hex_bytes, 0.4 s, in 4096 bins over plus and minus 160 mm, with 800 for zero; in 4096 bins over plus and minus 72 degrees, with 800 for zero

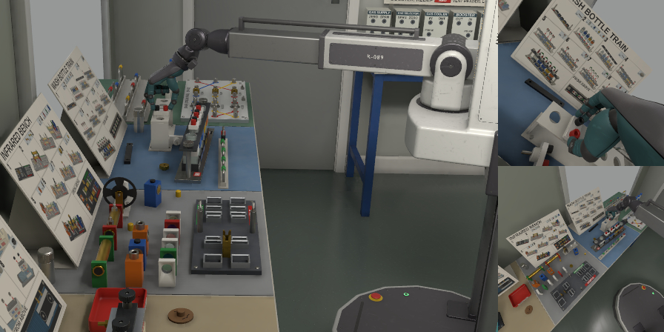R -240 727 2221, 0 100 0, -100 0 -3, 36, tips 15 21 122, 23 73 123, 6 72 124, -9 32 78, -18 32 70. Base. Camera 849, 1 38 92, 100 -3 0

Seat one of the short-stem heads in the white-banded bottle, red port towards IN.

800800800800800800CC38008227F18047DC7F78017D77F78007FB7EA8037F37E9800800800
